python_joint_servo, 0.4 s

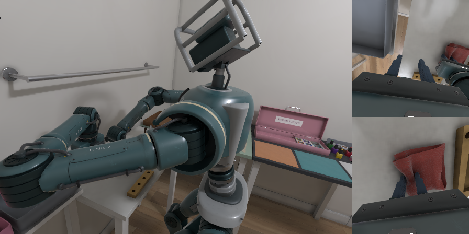R joints 85 3 -114 85 -99 77 -94, 420 -1 22, 7 -21 -97, -1 -98 21, 24. L joints 79 45 -84 110 -99 91 64, 428 172 139, 1 0 -100, -1 -100 0, 44. Torso joints 392. Base. Camera -44 586 586, 31 -88 -36, -93 -37 10
right.servo_j([1.478, 0.050, -1.988, 1.486, -1.729, 1.349, -1.638])
right.gripper.move(0.024)
left.servo_j([1.371, 0.789, -1.459, 1.922, -1.721, 1.582, 1.116])
left.gripper.move(0.044)
torso.move(0.392)
base.move(0.000, 0.000, 0.000)

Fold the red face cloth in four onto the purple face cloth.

right.servo_j([1.480, 0.063, -1.992, 1.500, -1.732, 1.345, -1.637])
right.gripper.move(0.016)
left.servo_j([1.372, 0.789, -1.459, 1.921, -1.721, 1.582, 1.116])
